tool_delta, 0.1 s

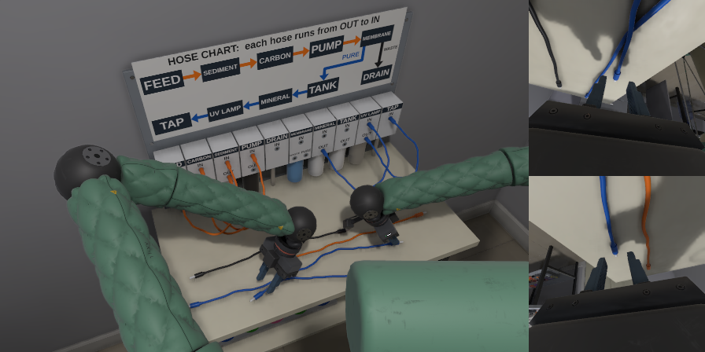R 347 997 729, 49 86 12, -23 0 97, 37. L -23 996 577, -42 87 -28, 57 1 -82, 37. Camera 1827, -2 71 70, 100 3 0

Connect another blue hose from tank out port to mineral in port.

R505496502502501502500 L495502507497500498500
